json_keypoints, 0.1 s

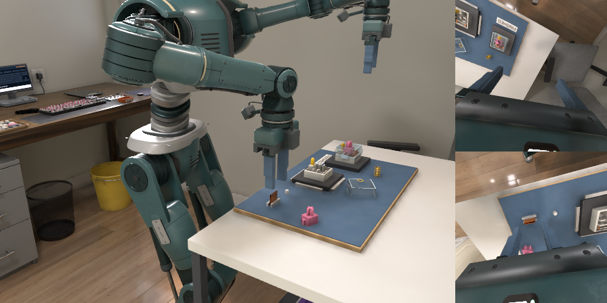R 373 -248 72, 1 0 -100, 19 98 0, 42. L 500 185 260, 0 0 -100, 0 100 0, 110. Base. Camera 614 -1016 423, -39 85 -34, 91 41 -1
{"right": {"points": [372.1, -248.2, 191.9, 367.4, -278.7, 71.9, 379.3, -217.9, 72.0]}, "left": {"points": [499.5, 185.5, 380.5, 499.5, 250.5, 260.4, 499.7, 120.5, 260.5]}, "base": [0.0, 0.0, 0.000]}

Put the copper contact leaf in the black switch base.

{"right": {"points": [372.2, -248.5, 188.7, 367.5, -279.0, 68.7, 379.4, -218.2, 68.7]}, "left": {"points": [499.5, 185.5, 380.4, 499.5, 250.5, 260.4, 499.6, 120.5, 260.4]}, "base": [-0.1, 0.0, 0.000]}
